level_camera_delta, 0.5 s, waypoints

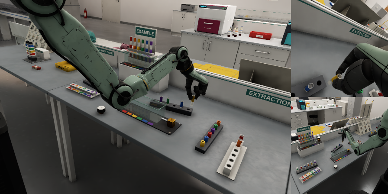R 276 468 953, 0 100 0, 97 0 23, 1, tips 19 42 149, 21 71 150, 8 53 84, -13 49 75. Base. Camera 587, 2 45 89, 100 -5 0

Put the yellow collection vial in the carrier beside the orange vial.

R571473325501505500499t500503500i501497499m500500501r500500500 B500500500
